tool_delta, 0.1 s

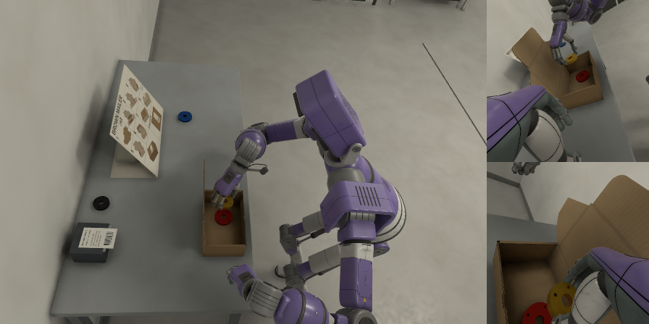R 59 1141 751, 0 100 0, -70 0 -72, 49, tips 16 15 124, 22 79 125, 4 80 126, -12 73 122. L 118 1090 411, 0 100 0, 43 0 -90, 41, tips 15 -19 124, 21 -75 125, 4 -75 125, -12 -76 121. Base. Camera 2054, 8 77 63, 99 -11 0

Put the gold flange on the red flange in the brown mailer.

R499500516500500500485t503541487i499474494m501482495r500501500 L500500500500500500499t500500500i500500500m500500500r500501500 B500500500
